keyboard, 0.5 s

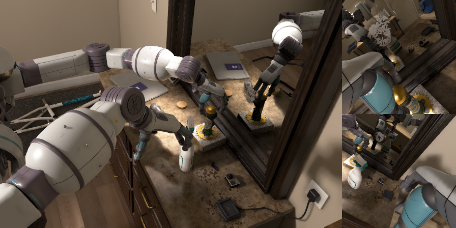R 10 728 673, 0 100 0, 93 0 38, 119, tips 21 -14 152, 30 130 154, 6 130 155. L 236 955 1132, 3 100 2, -97 3 -24, 64, tips 21 -15 154, 29 -100 155, 6 -100 155. Base. Camera 2052, 4 66 75, 100 -5 0

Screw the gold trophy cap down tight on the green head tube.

L> a1 r8 e2
